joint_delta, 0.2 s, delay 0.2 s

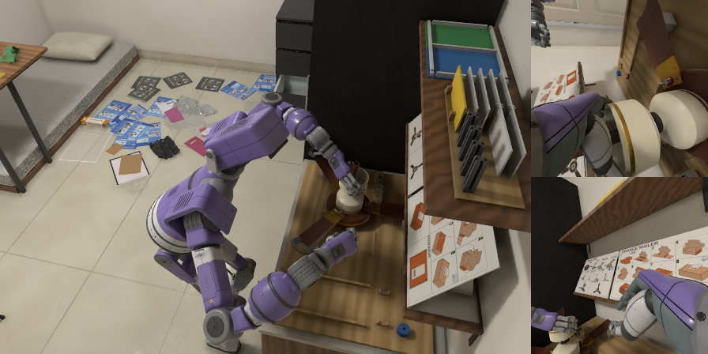R joints 66 55 -10 115 102 -54 24, 494 -145 1169, 3 82 -57, 85 27 44, 11, tips 15 28 124, 15 65 125, 7 44 74, -10 40 66. L joints 66 81 -41 128 58 -37 -42, 524 263 1005, 78 24 -58, -24 97 8, 96, tips 14 27 114, 22 -119 115, 4 -119 118, -12 -118 115. Torso joints 409. Base. Camera 454 -946 2181, -17 69 -71, 97 23 -1

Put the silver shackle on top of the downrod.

R500500500500500500500501t500500500i500500500m500500500r500500499 L502501502503501497502500t501499501i500500501m500499499r500498499 B500500500
